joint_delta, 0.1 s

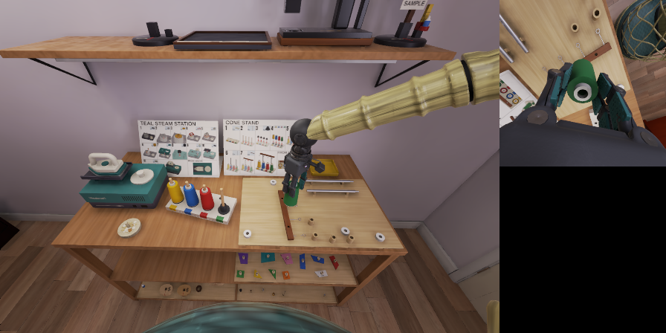R joints 130 31 40 118 -67 -55 16, 637 -128 208, -2 -1 -100, -74 67 1, 45. Torso joints 706. Base. Camera 134 5 742, 75 5 -66, 6 -100 0

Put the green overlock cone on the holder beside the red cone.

R489456532475526497519488 T499 B500500500
